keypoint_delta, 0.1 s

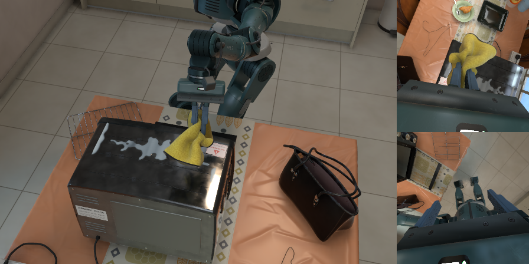R -152 666 1410, 0 100 0, -54 0 84, 110. L 17 821 764, -4 87 -50, -100 0 7, 10. Camera 2041, 1 74 68, 100 -2 0

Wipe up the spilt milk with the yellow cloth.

L500500500504500500495500500
